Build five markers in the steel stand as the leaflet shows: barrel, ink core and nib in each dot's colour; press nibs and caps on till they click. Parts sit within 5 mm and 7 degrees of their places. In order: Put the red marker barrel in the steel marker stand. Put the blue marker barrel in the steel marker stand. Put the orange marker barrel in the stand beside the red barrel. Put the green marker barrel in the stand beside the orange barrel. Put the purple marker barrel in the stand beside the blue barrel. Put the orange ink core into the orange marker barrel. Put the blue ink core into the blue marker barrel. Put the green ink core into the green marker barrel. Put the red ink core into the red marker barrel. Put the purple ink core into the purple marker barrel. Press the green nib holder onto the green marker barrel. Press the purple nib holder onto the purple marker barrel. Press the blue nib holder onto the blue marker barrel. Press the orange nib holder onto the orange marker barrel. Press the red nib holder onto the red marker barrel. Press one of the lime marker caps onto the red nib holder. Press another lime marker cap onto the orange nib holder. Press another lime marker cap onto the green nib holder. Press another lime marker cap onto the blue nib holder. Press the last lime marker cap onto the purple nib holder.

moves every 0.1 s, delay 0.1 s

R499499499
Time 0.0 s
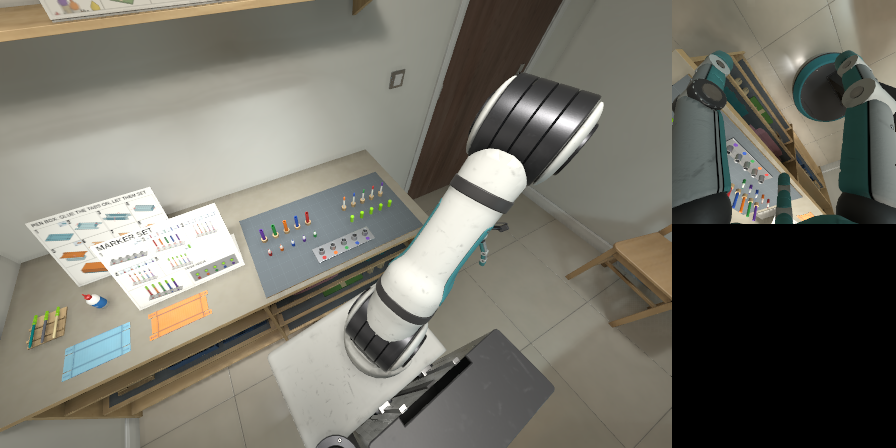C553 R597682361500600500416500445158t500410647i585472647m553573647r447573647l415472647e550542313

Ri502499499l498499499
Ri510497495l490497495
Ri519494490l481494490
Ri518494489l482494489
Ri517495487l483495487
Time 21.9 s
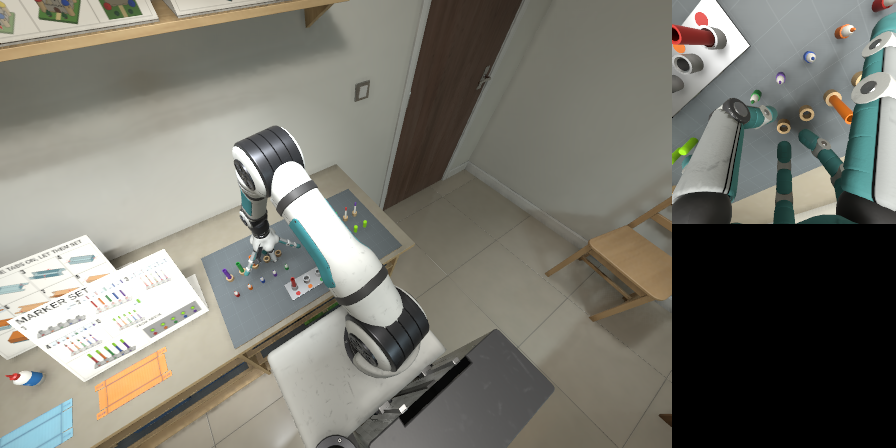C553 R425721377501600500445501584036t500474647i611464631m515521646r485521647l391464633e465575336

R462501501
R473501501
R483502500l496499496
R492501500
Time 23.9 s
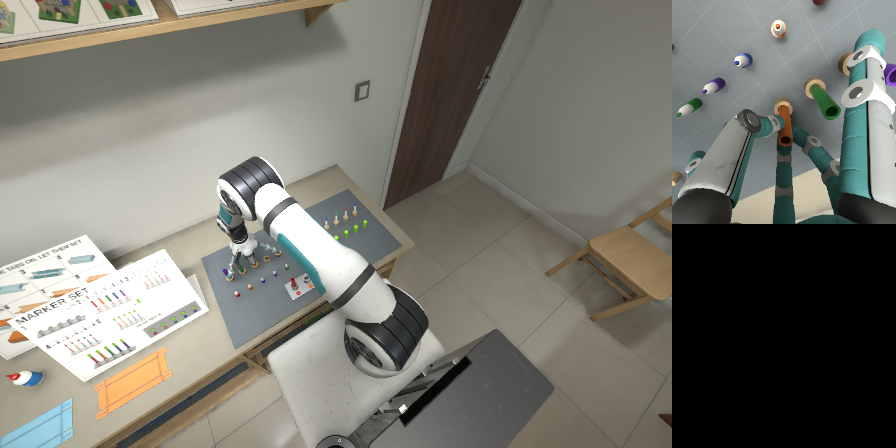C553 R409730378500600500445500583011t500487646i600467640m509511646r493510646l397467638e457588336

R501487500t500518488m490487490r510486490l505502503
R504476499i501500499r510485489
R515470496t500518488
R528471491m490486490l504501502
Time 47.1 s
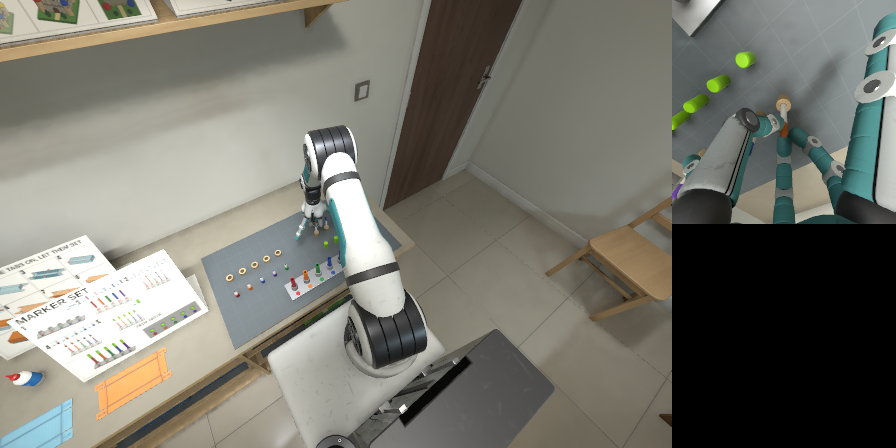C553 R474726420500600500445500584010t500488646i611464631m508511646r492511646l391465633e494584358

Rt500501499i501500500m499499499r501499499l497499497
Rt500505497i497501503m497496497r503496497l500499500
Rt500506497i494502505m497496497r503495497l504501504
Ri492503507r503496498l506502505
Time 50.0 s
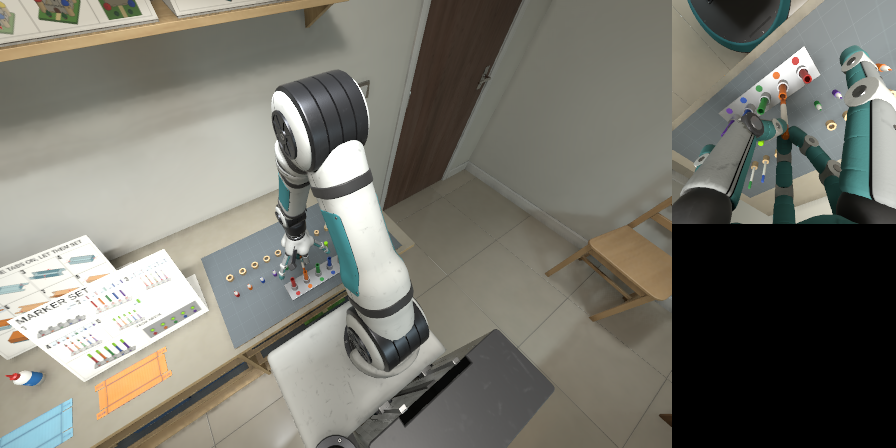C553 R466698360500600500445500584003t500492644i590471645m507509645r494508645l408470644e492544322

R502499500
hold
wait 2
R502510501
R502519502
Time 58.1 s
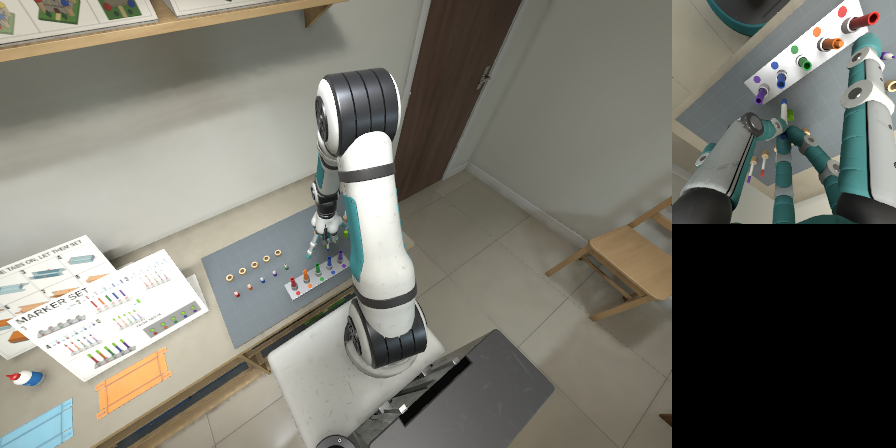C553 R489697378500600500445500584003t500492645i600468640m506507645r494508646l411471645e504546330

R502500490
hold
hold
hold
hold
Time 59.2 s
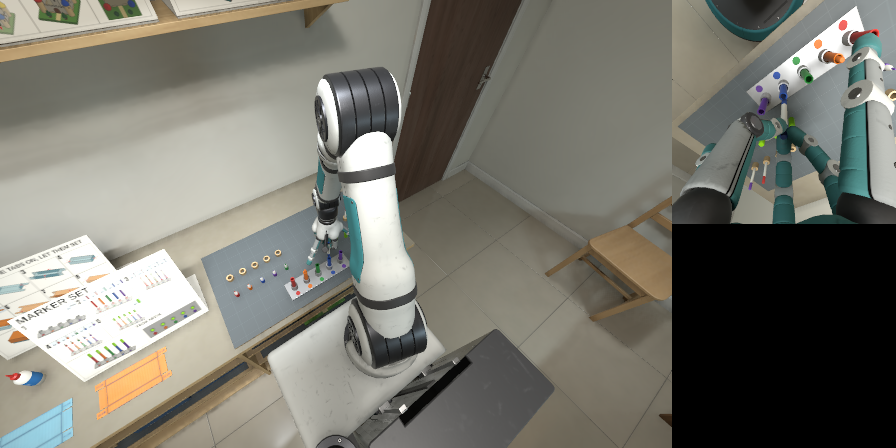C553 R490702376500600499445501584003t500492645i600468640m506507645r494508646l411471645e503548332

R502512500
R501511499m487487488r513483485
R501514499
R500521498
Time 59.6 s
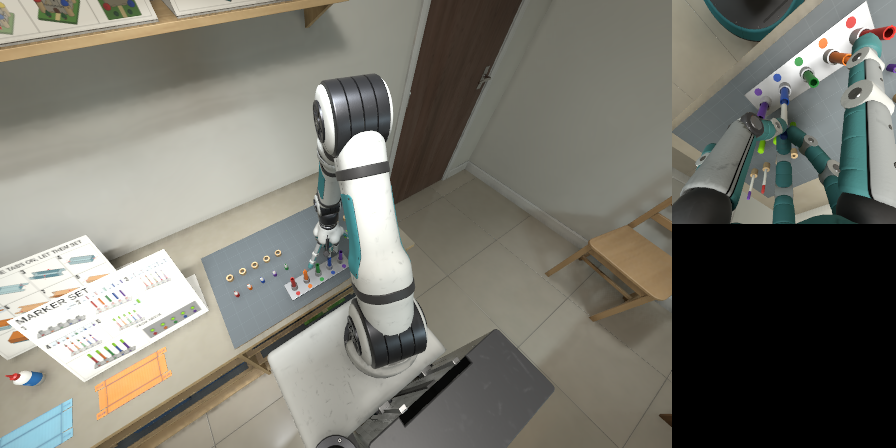C553 R490708376500600499445501584003t500492645i600468640m506507645r494508645l411471645e502552337

R500526498
R500527497
R501525496
R501520497
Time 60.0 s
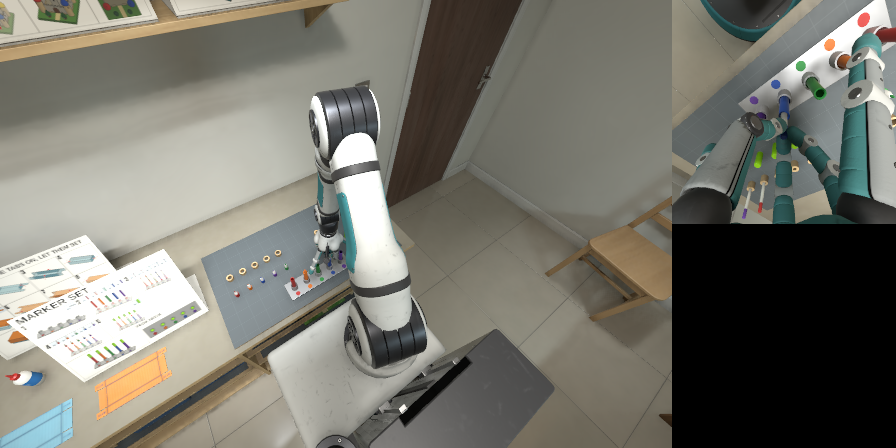C553 R490719375500600499445501584003t500492645i600468640m506507645r494508645l411471645e499560344

R501514499
R501507499
hold
R501500499
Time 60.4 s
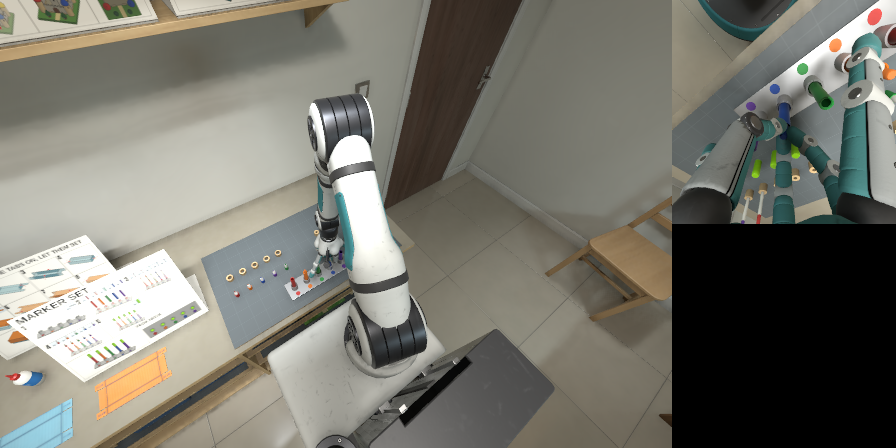C553 R490723375500600500445500584003t500491645i600468640m506507644r494508645l411471645e499563347

hold
Rt500516489m491490492r510487489
R501501499t500506497m497497498r504495497
Rt500499500m500501500r500501500
hold
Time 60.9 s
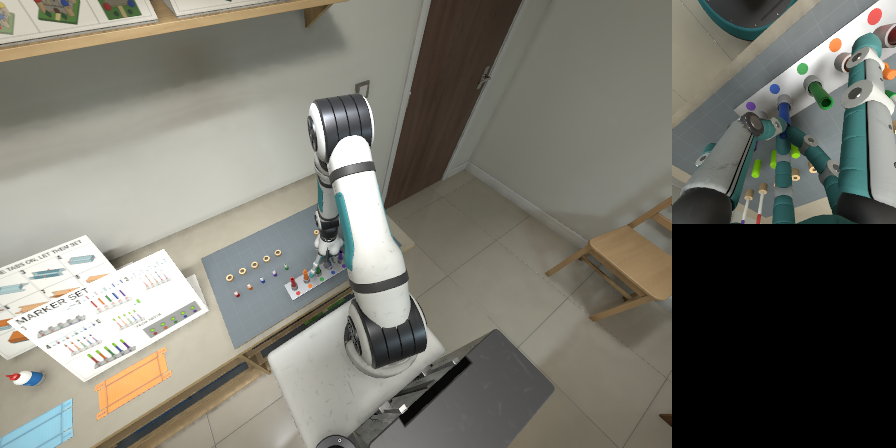C553 R490723375500600500445500584005t500490646i600468640m506508644r493509646l411471645e499563347

Rt500500499m501501500r500501499
Rt500500499m501501500
R501499500t500498500m502503501r499502500
R502492505t500492500i504498497m506508502r496506500l492498496
R503484514t500488501i506498496m509512503r494510501l487496492
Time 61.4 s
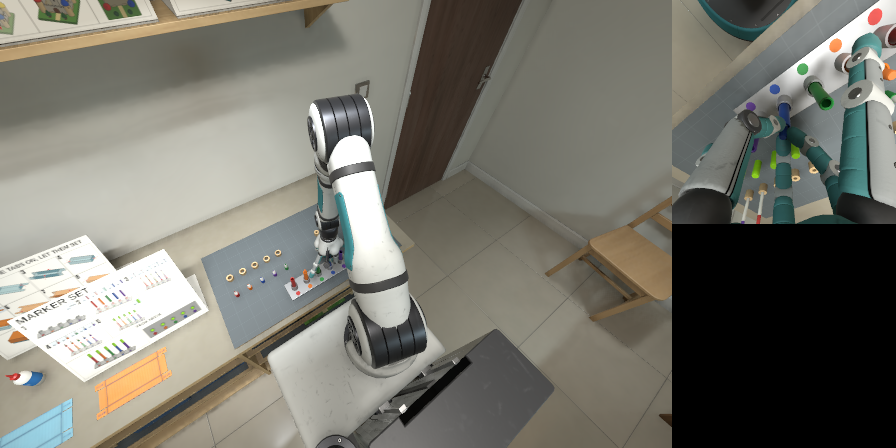C553 R490723375500600500445500584009t500488645i600468640m507509644r492511645l411471645e499562346

R504485530t500491501m505508502r495507501l485495491
R506492544i504499496l487496491
R507497552l489497491
R507498553i510497491l495498496
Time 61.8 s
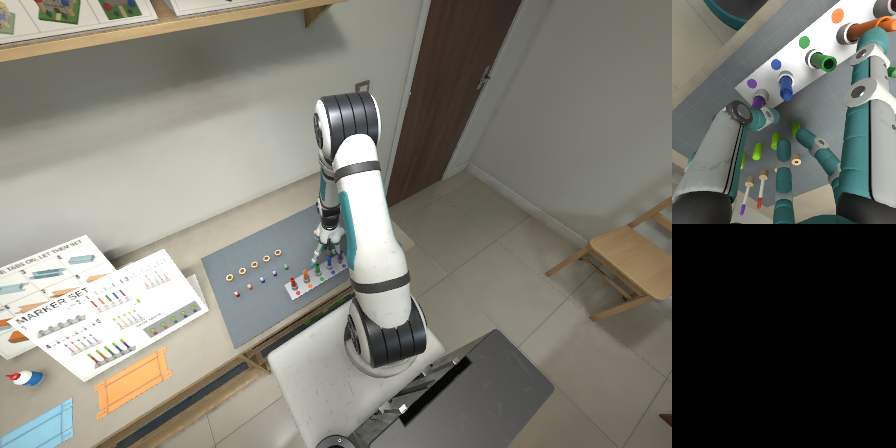C553 R492718390500600500445500584030t500477646i603467638m513518646r486518646l393465635e503564349

R507499553l494498495
R507500553l496499497
R507501553i507497494l497499497
R507501551i504498496
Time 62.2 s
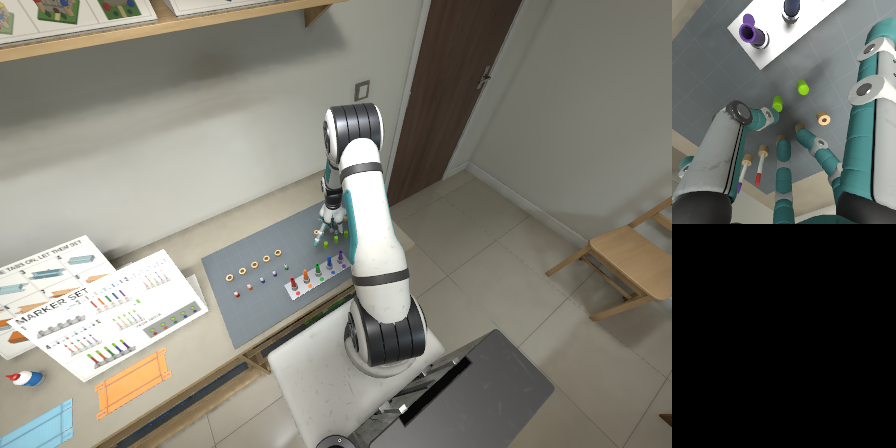C553 R494718413500600499445501584030t500477646i610465632m513518646r486518646l389464631e506574356

R506502546i502499498
R505502539
R504503528
R502503518
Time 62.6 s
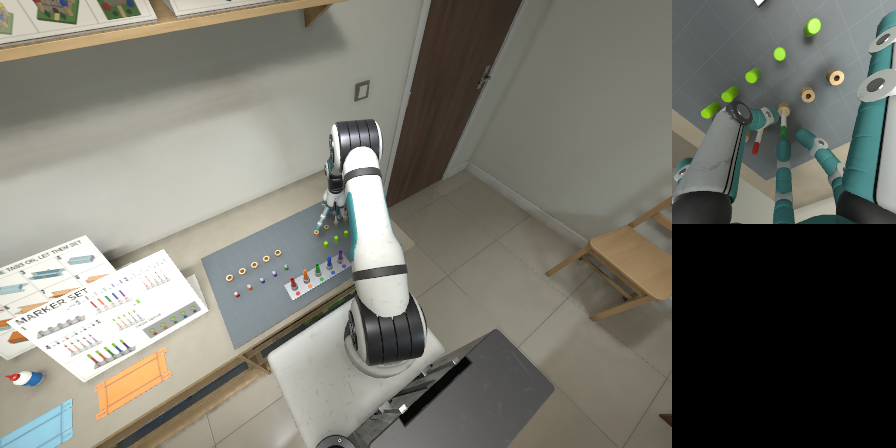C553 R496719430500600499445501584030t500477646i613463629m513518646r486518646l387463629e507583361

R501501508
hold
hold
hold
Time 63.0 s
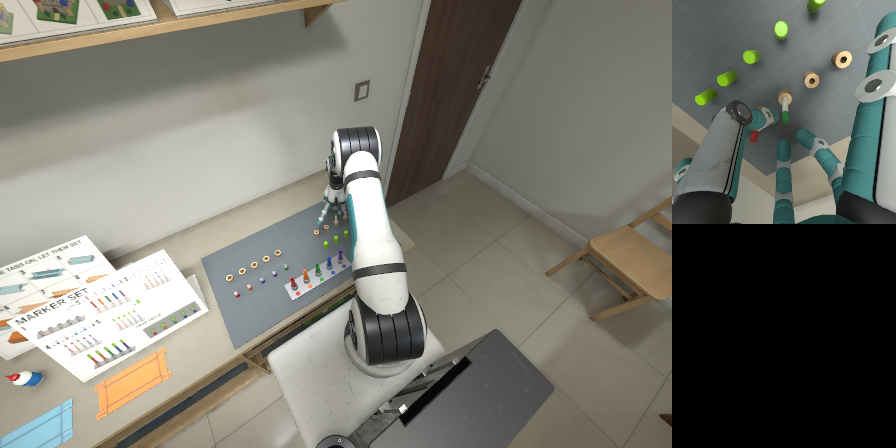C553 R497720435500600499445501584030t500477646i613463629m513518646r486518646l387463629e508587362

hold
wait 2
R499499499
hold
hold
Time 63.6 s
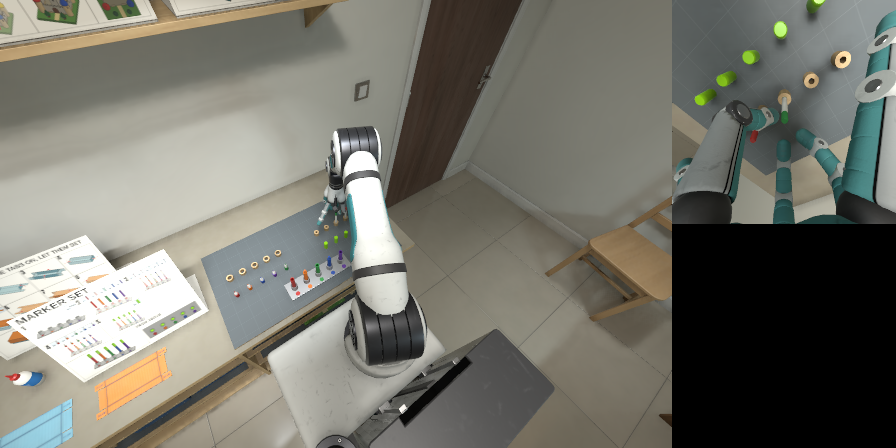C553 R497720435500600500445500584030t500477646i613463629m513518646r486518646l387463629e507587362

hold
R500506498t500503500m498498500r502498500
R499512497t500506500m496495500r504495500
R499513498t500509500m495492500r506493500
R500510499t500508500m496493500r505493500
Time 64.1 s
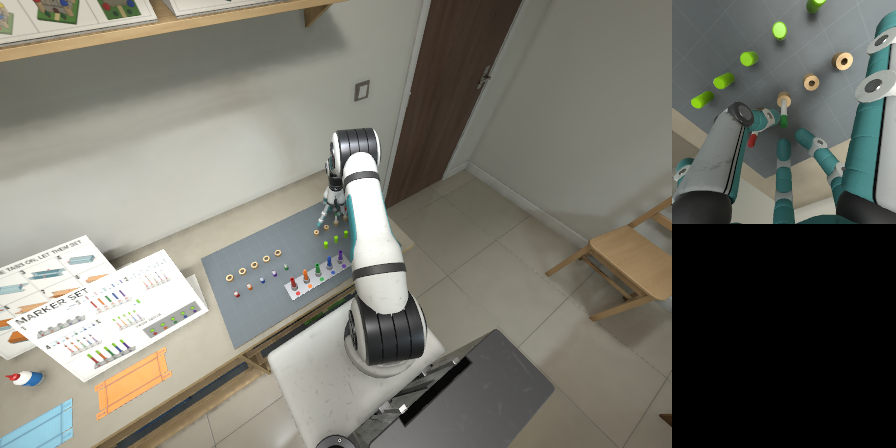C553 R496723435500600500445500584025t500480646i613463629m512517647r488517647l387463629e507589363

R500505499t500503498i499500501m498497498r502497498l502500501
Rt500501500i500500499m499499500r501499500l501500500
Rt500503500m498498500r502498500l499500499
Rt500501500i500500499m499499500r501499500l499500500
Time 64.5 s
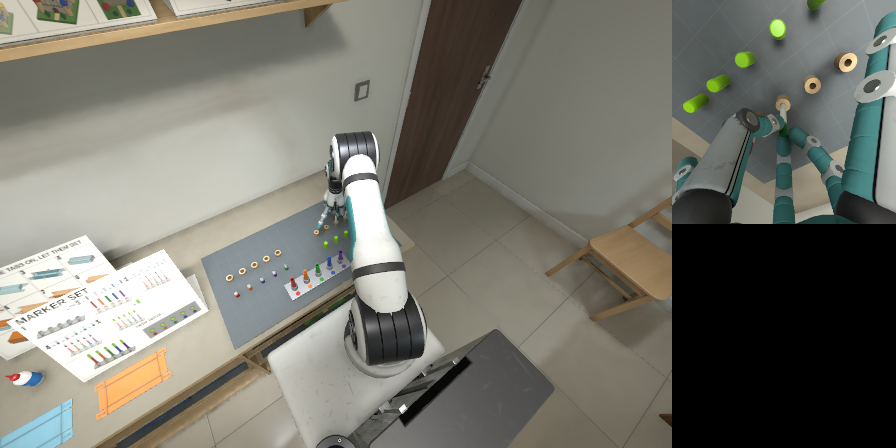C553 R496726435500600500445500584012t500487646i611464630m508511646r492511646l389464630e507591364

Rt500505497i499500500m497496497r503496497l502501502
Rt500501500i503499497m499498500r501498500l500500501
Rt500501500m499499500r501499500
Rt500504498i502500498m498497498r502497498l504501503
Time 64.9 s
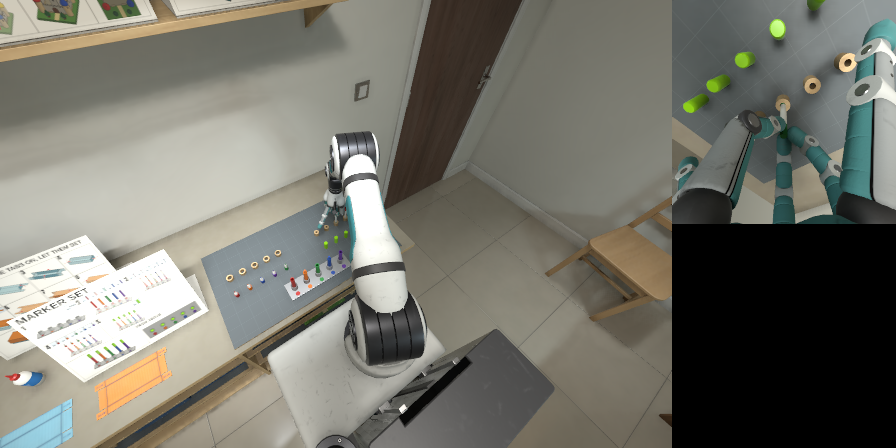C553 R496726435500600500445500584007t500489646i608465634m507509646r493510646l389464630e507591364

Rt500505497i498501502m497496497r503496497l506502505
Rt500505497i495502504l506502505
R501497499t500507496m496495497r504495497l506502505
R501487499t500514491m492490492r508489492l506502505
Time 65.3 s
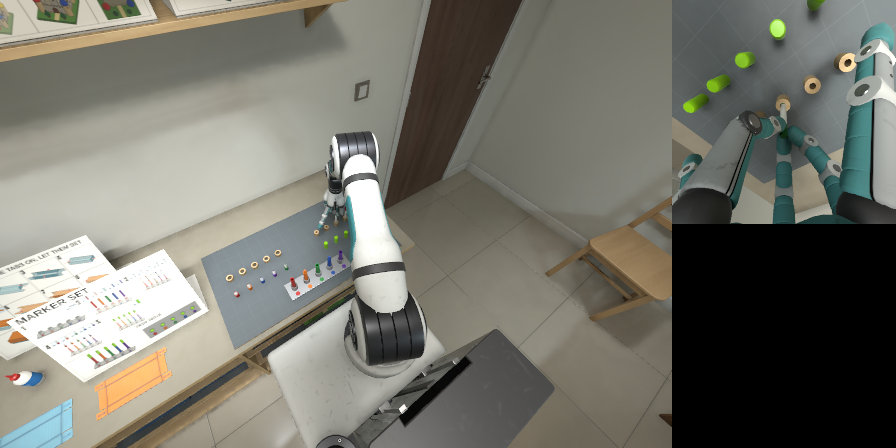C553 R496726435500600500445500584005t500490645i604466637m506508645r493509646l394465635e507590364

R500476497t500522485i497501502m488484487r512483487l506502504
R497467487i495501503r512483486l506502504
R493465476i494502504l506502504
R490469465i494502503m488485487l507502504
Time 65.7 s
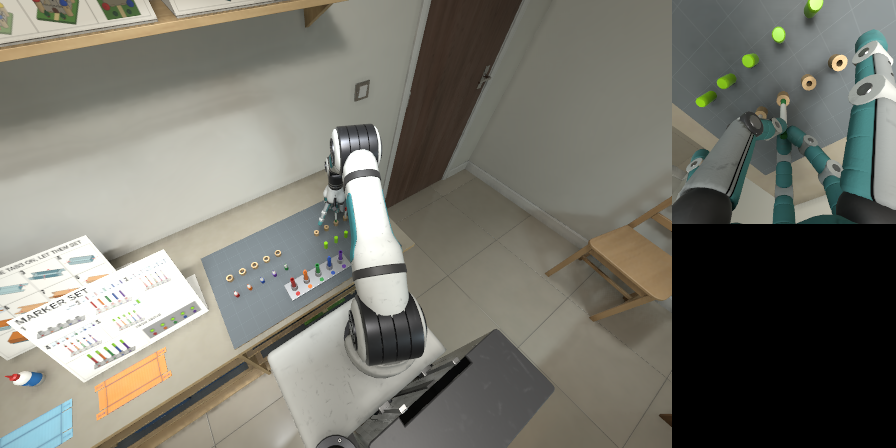C553 R495715431500600500445500584003t500492644i600468640m506507645r494509645l401468640e506578358

R488476457i495502503l506502504
R487482454i496501502l505502502
R488484453i495502502l503501502
R488486452
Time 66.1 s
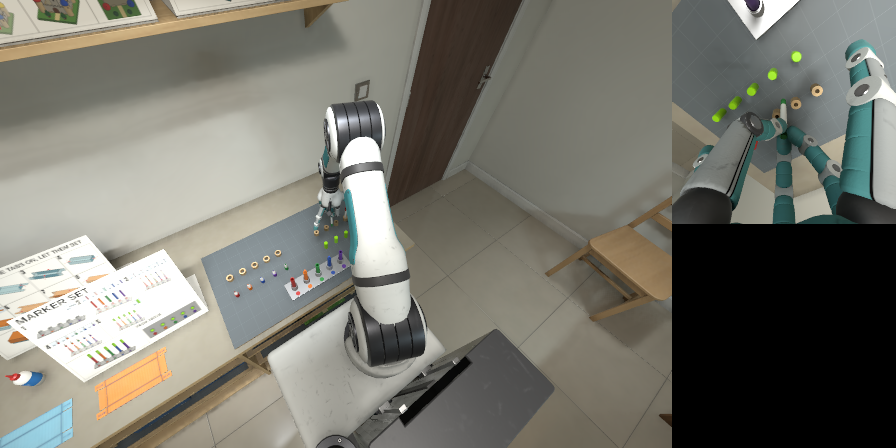C553 R490706414500600500445500584003t500492644i594470643m506507645r494509645l409470644e504563348

R488487452i497501502l502501501
R487489452l501500500
R487489452
R487490452i499500500l501500500
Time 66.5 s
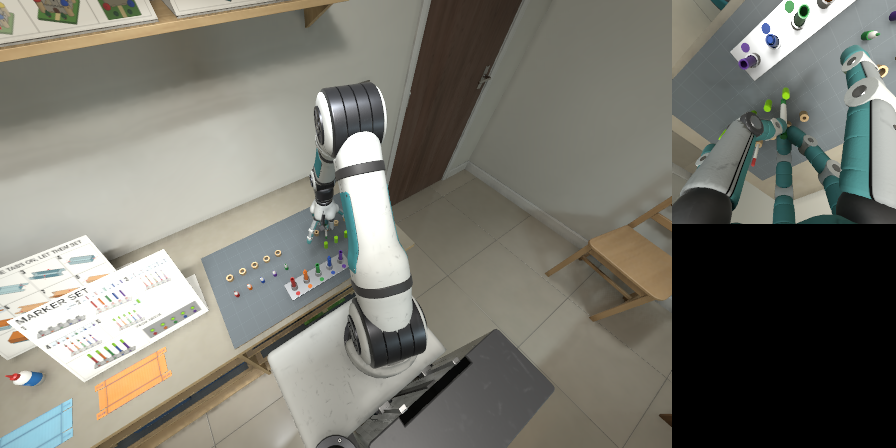C553 R485701393500600500445500584003t500492644i590471645m506507645r494509645l410471645e501552337

R488492452
R489494457
R491495464
R494498474
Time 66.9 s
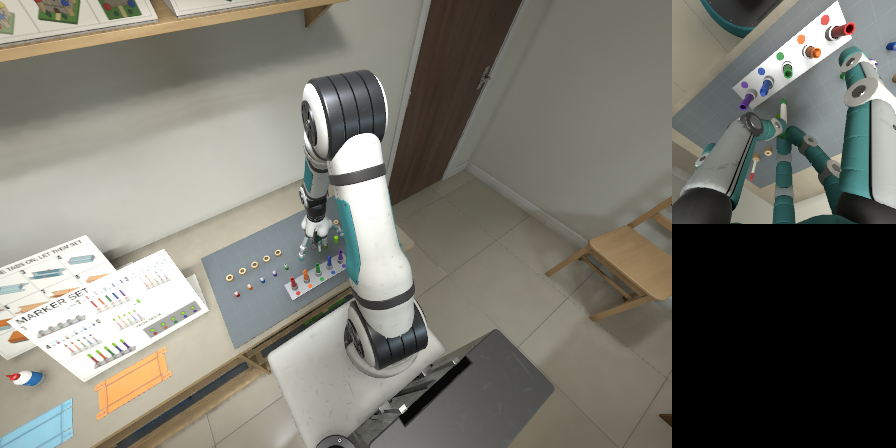C553 R479698374500600500445500584003t500492644i589471645m506507645r494509645l411471645e499546327

R497500482
R499500491m487486488r513483486
hold
hold
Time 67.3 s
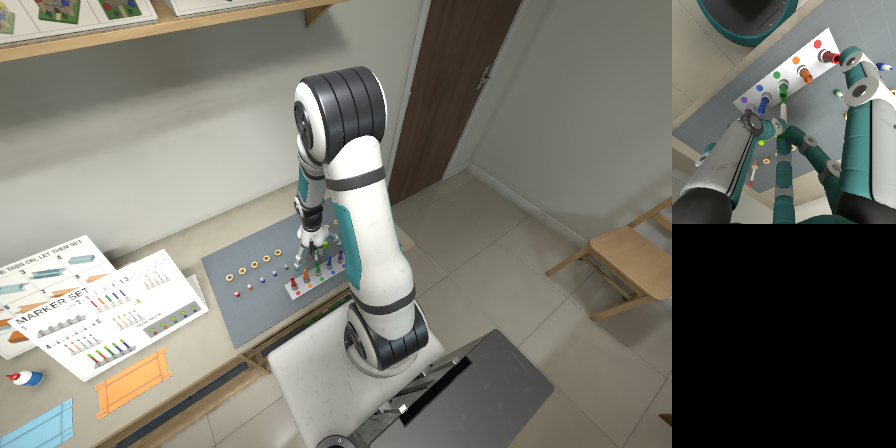C553 R478698368500600500445500584003t500492644i589471645m506508645r494509645l411471645e498545325

hold
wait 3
R502500500
hold
hold
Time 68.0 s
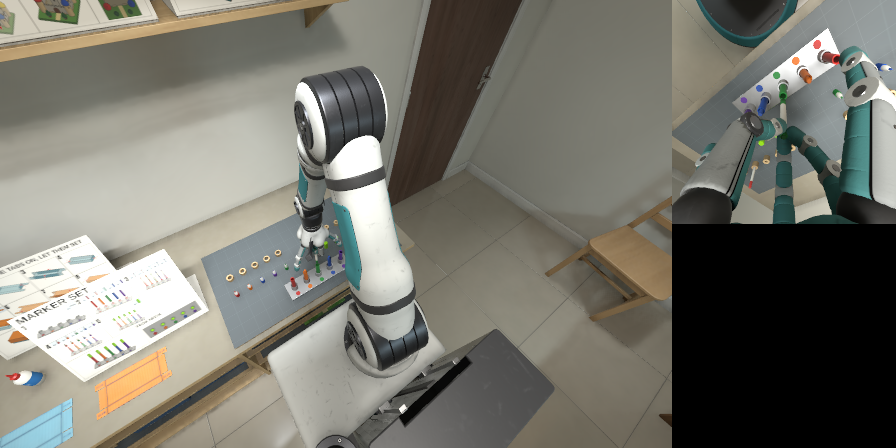C553 R478698368500600500445500584003t500492644i589471645m505508645r494509645l411471645e498545326

hold
R500508500
R500516500
R501516500
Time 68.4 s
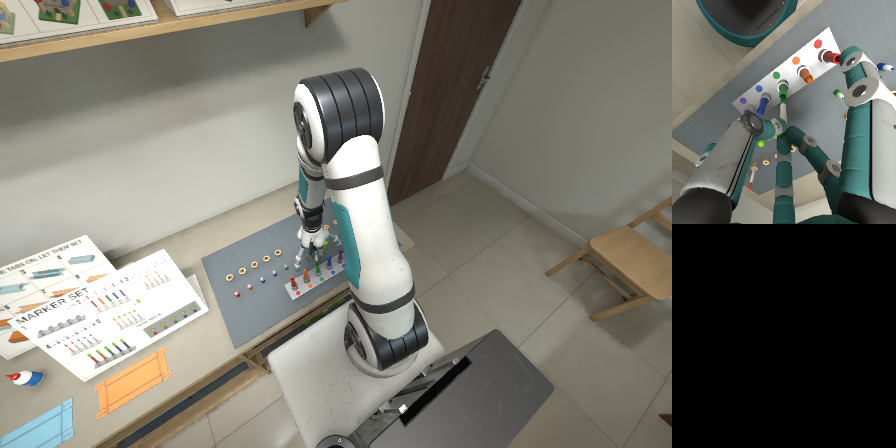C553 R477701368500600500445500584003t500492644i589471645m505508645r494509645l411471645e497547329

R501511500
R501511499
R501514499
R501521499
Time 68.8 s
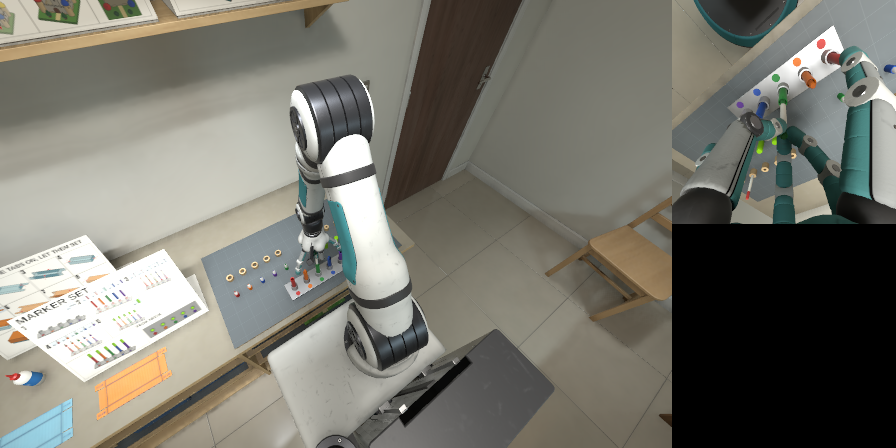C553 R477707368500600500445500584003t500492644i589471645m505508645r494509645l411471645e495551333

R502526497t500519486m487486487r513482485
R502527496
R502525497
R501520498
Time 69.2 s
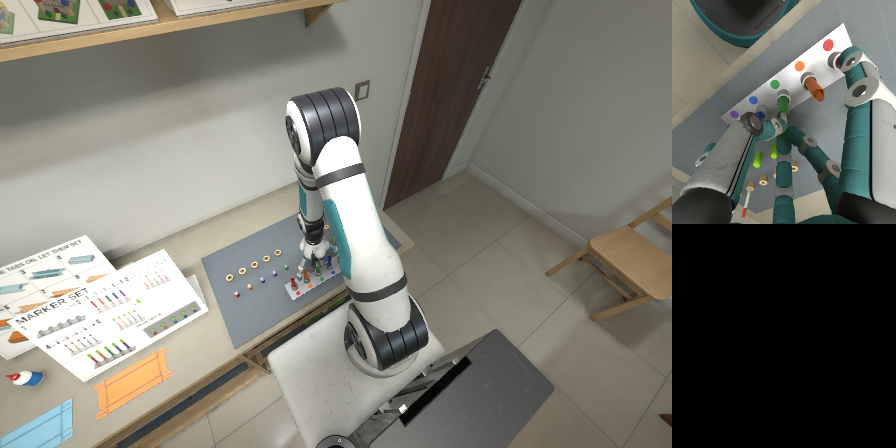C553 R478717367500600499445501584003t500492644i589471645m505508645r494509645l411471645e492557338

R501514498
R501507499
hold
hold
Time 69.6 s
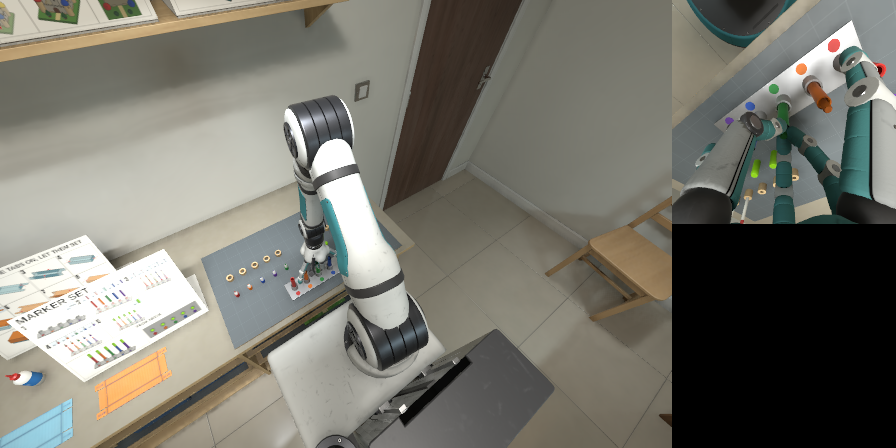C553 R478723367500600500445500584003t500491645i589471645m505508645r494508645l411471645e490562342

Rt500515490m490489490r510487489
R501501499t500505497m496496497r504495497
Rt500499500m500501500r500501500
Rm500501500
Rt500500499m500501500r499501500
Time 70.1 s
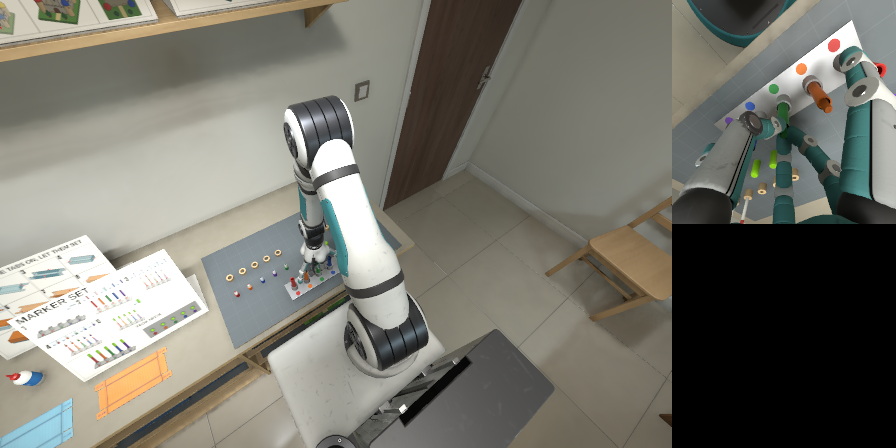C553 R478723367500600500445500584006t500489645i589471645m506508645r494509645l411471645e490562343

R502499500t500500499r499501500
R503490504t500498499m501502499r498502500
R505481511t500493500i508497496m505507500r495506500l492497496
R511483526t500489501i513496492m507510501r494509501l485495491
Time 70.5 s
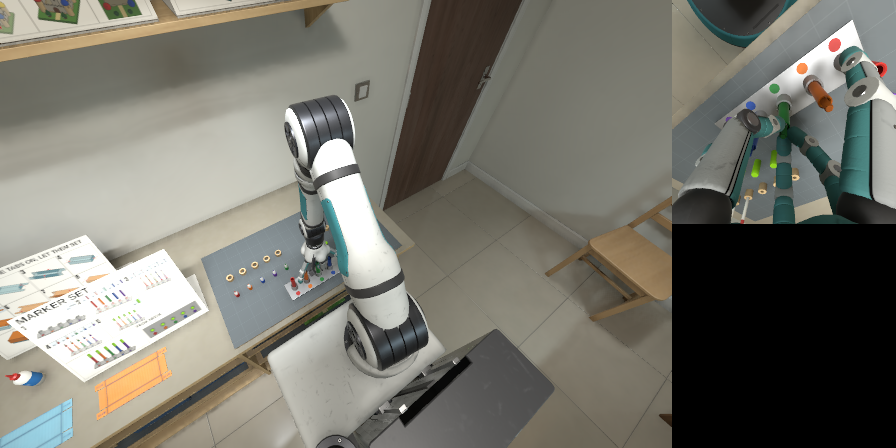C553 R478721368500600500445500584008t500488645i589471645m507509645r492510645l411471645e491561342

R517489540i513496492m506508501r495507501l484495490
R520494548t500495501i513496491m503504501l486496490
R521497549i510497493r499501501l490497493
R521499548i508497493l493498494
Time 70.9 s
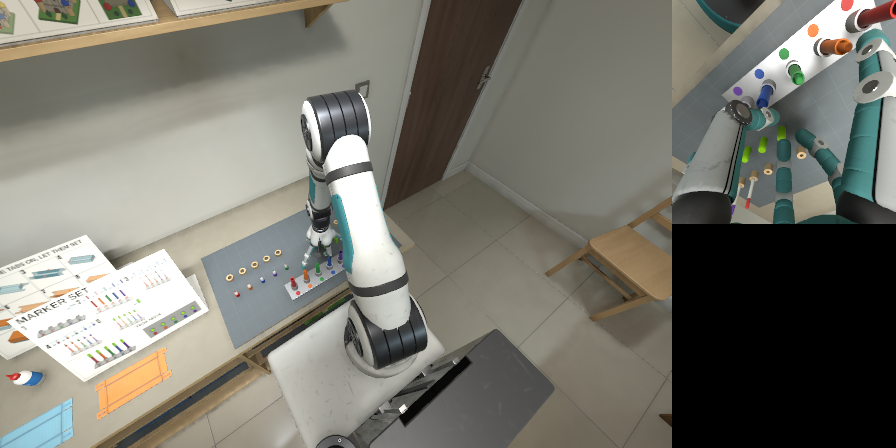C553 R485716386500600499445500584030t500477646i606466635m513518646r487518646l393465634e499562346

R520499548i505498496
R520500548
R520501547
R520502547l499500499
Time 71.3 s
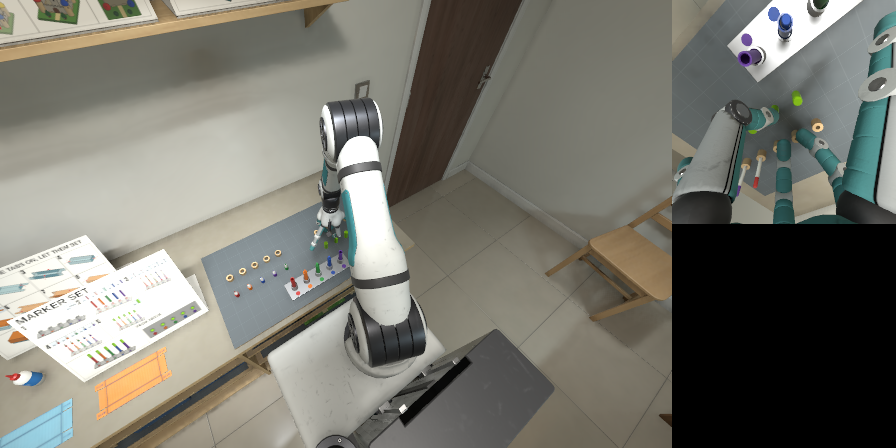C553 R494716407500600499445501584030t500477646i612463629m513519646r486518647l388464630e505569353

R520502548
R520502548
R520503547
R517504541
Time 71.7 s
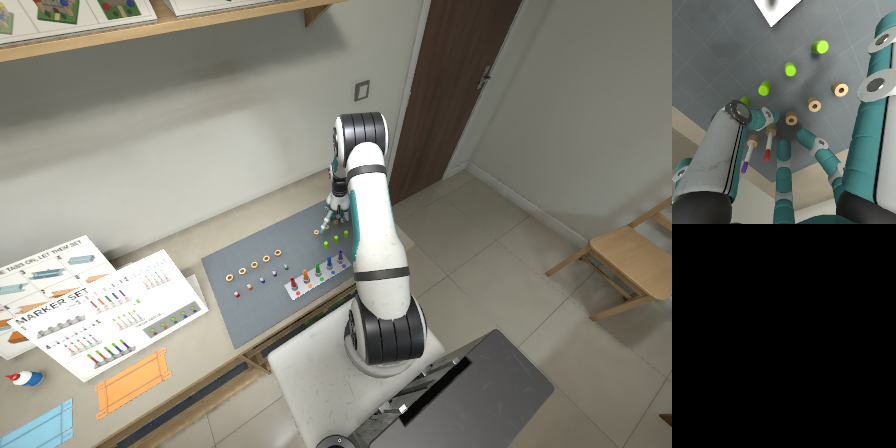C553 R502718427500600499445501584030t500477646i612463629m513519646r486518647l387464629e511581361

R514504534
R510503525
R507503516
R503501507
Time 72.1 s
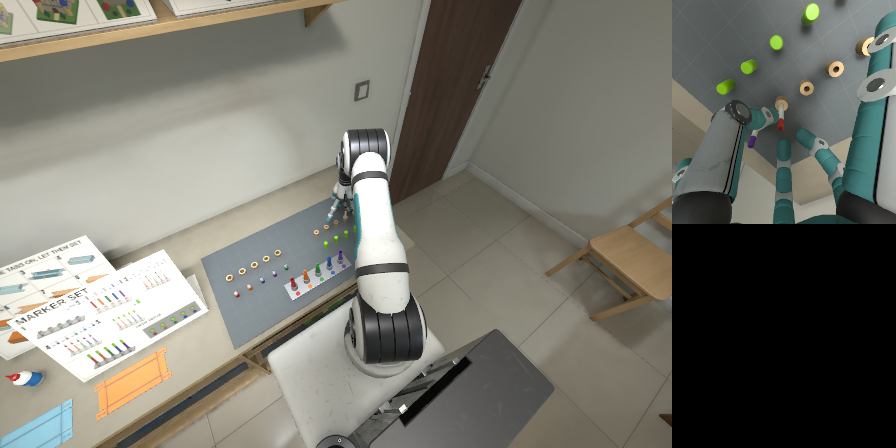C553 R507719440500600499445501584030t500477646i612463629m513519646r486518647l387464629e513590364

R501500501
hold
hold
hold
hold
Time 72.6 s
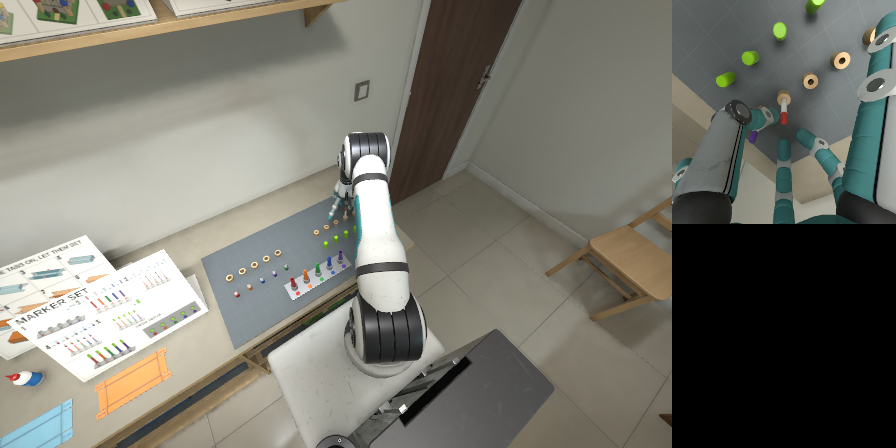C553 R508720442500600500445500584030t500477646i612463629m513519646r486518647l387464629e513592365

R499498499
hold
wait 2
R500506498t500502501m499498501r502497500
R499512498t500506501m497495501r504494500
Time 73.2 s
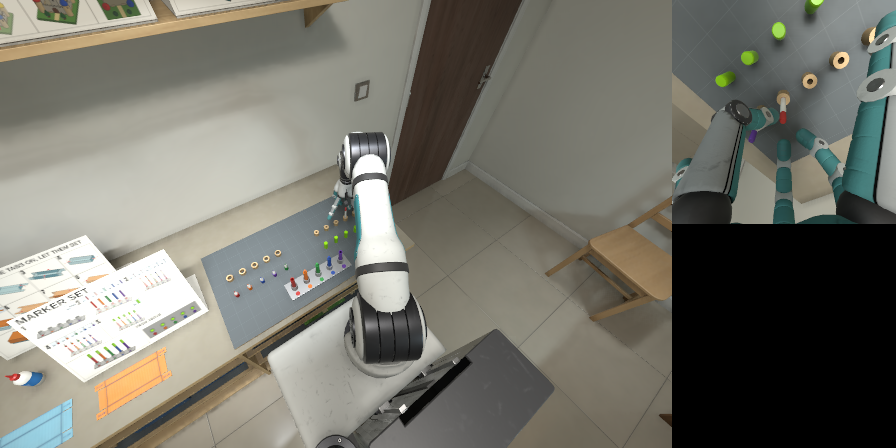C553 R508720442500600500445500584030t500477646i612463629m513519646r486518647l387464629e513591365

R499514498t500509500m495492500r506492500
R500510499t500506500m496495500r504495500
R501506499t500506499m496495499r504495499
Rt500502499m498498499r502498499
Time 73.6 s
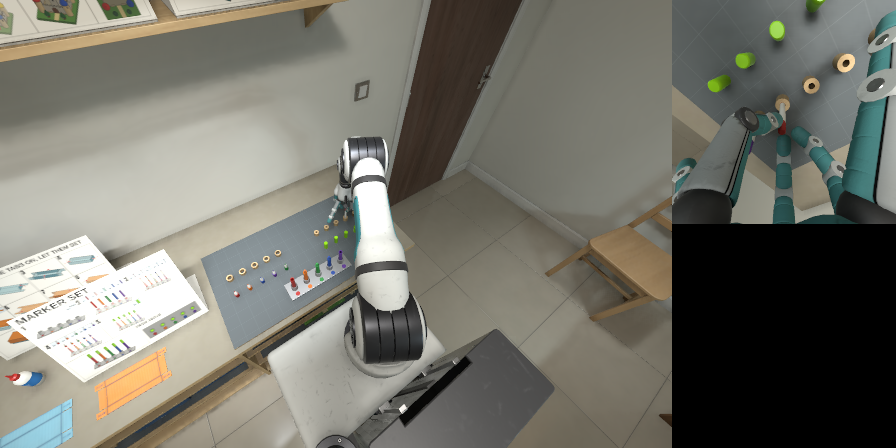C553 R508726442500600499445501584014t500485647i612463629m509512647r492511647l387464629e513596366

Rt500505498i498501502m497496498r503496498l502500502
Rt500502500i500500499m498498500r501498500l500499500
Rt500501499i500501500m499498499r501498499l500500501
Rt500502498i496501503m498498498r502497498l504502504
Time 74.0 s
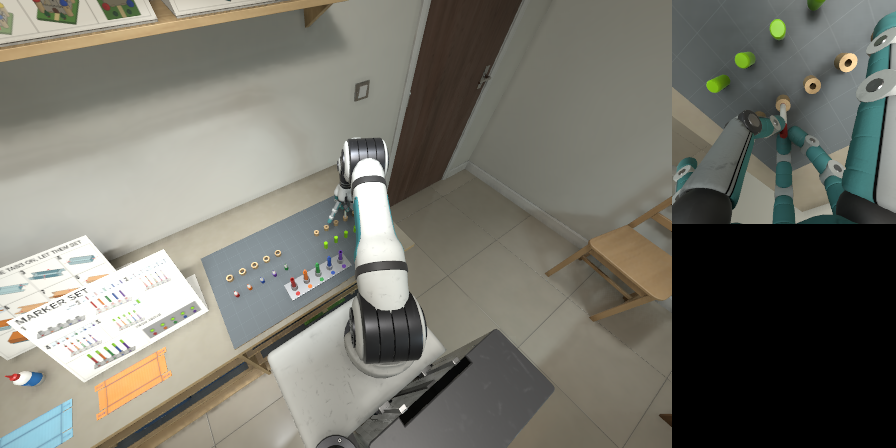C553 R508726442500600500445500584007t500488646i611464631m507509646r493509647l388463630e513596366

Rt500501499m499499499r502498498l506502505
Rt500502499i495501504m499499499
Rt500503499i495502504r502498499l501500501
Rt500504499i495502504m498498499l499500499
